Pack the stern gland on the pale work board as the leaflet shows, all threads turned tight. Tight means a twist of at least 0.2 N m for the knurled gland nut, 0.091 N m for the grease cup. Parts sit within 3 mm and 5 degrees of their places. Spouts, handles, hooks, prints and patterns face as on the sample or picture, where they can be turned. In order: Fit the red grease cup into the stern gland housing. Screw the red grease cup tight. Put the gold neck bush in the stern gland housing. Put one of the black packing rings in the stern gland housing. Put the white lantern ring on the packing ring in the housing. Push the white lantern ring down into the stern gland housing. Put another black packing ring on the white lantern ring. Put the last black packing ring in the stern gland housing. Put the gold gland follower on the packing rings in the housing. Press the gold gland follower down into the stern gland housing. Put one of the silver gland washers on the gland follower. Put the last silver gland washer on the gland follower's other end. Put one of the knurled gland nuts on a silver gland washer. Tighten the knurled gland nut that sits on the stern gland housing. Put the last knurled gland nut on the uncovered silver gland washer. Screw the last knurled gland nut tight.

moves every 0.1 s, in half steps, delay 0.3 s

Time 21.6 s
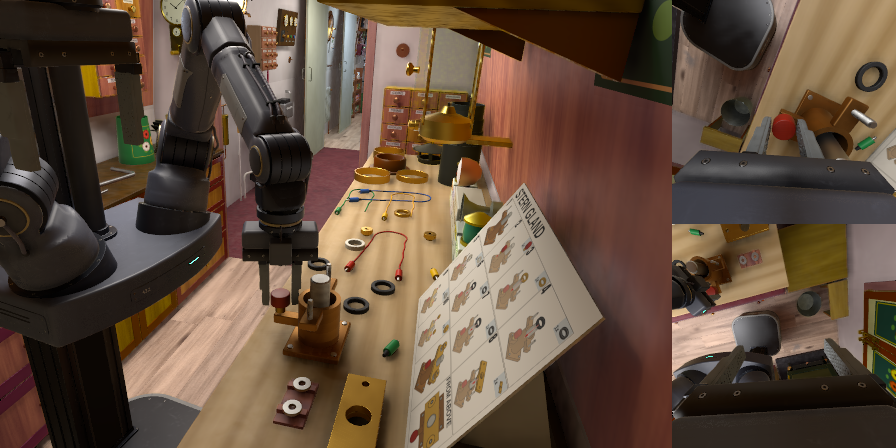C523 R442527357500600500464500407110e369479385 L484596403500600500598500520034e448495459

hold
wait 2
L499498502500544500500
L499498502500588500500
L499498502500610500500
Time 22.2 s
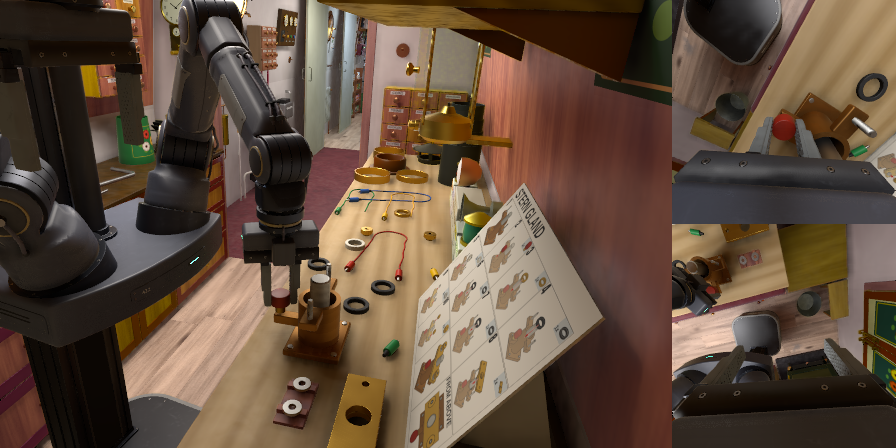C523 R442527357500600500464500407110e369479385 L484596403500600500597500524030e447495459

L499498502500610500500
L499498502500610500500
L499498502500612500500e538508522
L499498502500614500500
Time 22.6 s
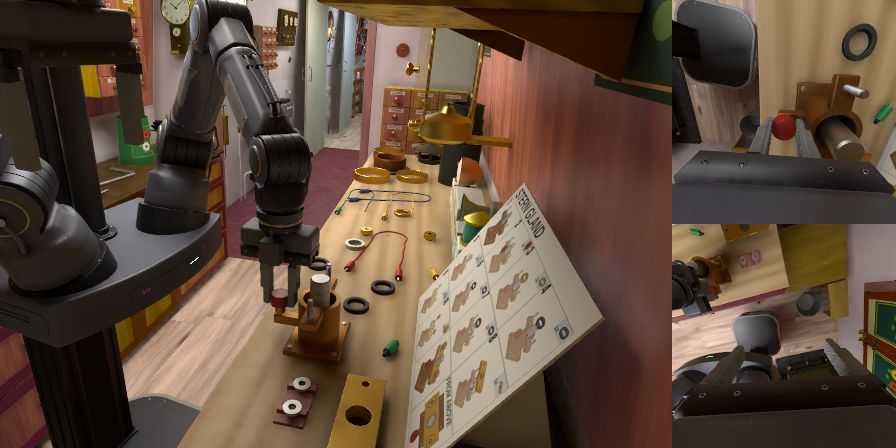C523 R442527357500600500464500407110e369479385 L484596403500600500586500448030e453496462

L499498502500612500500
L499498502500610500500
L499498502500608500500
L499498502500610500500
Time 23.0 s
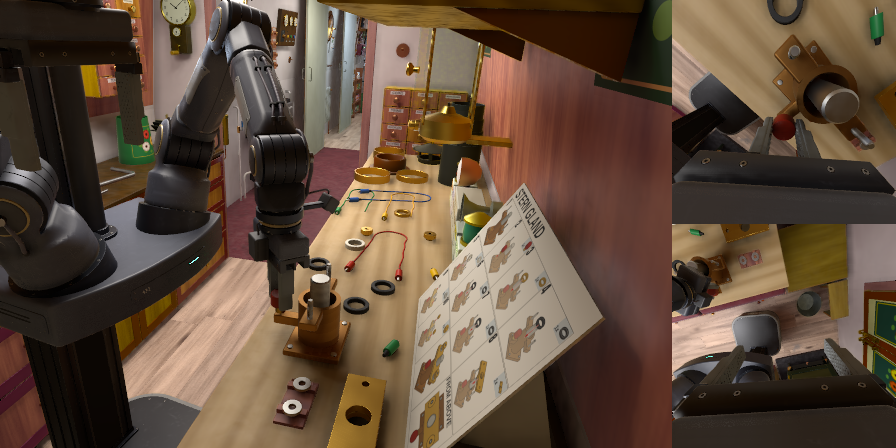C523 R442527357500600500464500407110e369478385 L484596403500600500522500402030e460497466

L499498502500612500500
L499498502500612500500
L499498502501610502500
L499498502500612500500e534522517
